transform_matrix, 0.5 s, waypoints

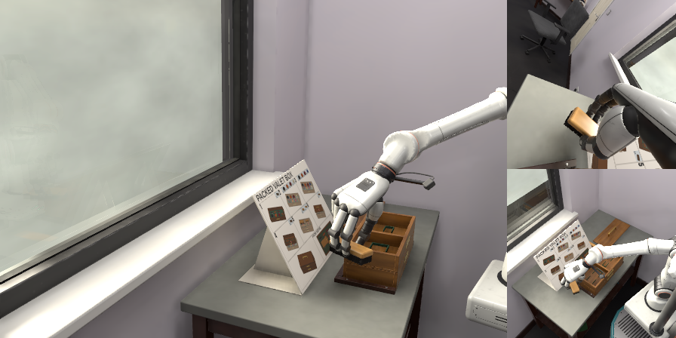R 437 399 150, 19 2 -98, 26 96 7, 39, tips 21 36 177, 33 96 178, 8 96 178, -15 61 80, -31 59 72. Base. Camera -90 1534 703, 58 -77 -27, -80 -60 1
matrix: -0.946 0.263 0.188 0.437 0.272 0.962 0.024 0.399 -0.174 0.074 -0.982 0.150; gripper: 0.039; thumb: 0.021 0.036 0.177; index: 0.033 0.096 0.178; middle: 0.008 0.096 0.178; ring: -0.015 0.061 0.080; little: -0.031 0.059 0.072
base: 0.000 0.000 0.000

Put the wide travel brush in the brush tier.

matrix: -0.816 0.547 0.187 0.443 0.549 0.835 -0.043 0.341 -0.180 0.068 -0.981 0.180; gripper: 0.024; thumb: 0.023 0.056 0.172; index: 0.032 0.086 0.176; middle: 0.008 0.085 0.175; ring: -0.015 0.061 0.079
